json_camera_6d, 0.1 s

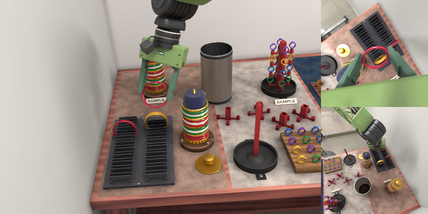R -15 -33 911, -21 93 31, -93 -29 24, 68. Base. Camera 1515, -10 -82 -57
{"arm": {"position": [-0.015, -0.033, 0.911], "rotation": [-0.316, 0.239, -0.918, -0.926, -0.288, 0.244], "gripper": 0.068}, "base": [0.000, 0.000, 0.000]}

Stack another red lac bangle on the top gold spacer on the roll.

{"arm": {"position": [-0.004, -0.048, 0.901], "rotation": [-0.359, 0.077, -0.930, -0.885, -0.346, 0.312], "gripper": 0.065}, "base": [0.000, 0.000, 0.000]}
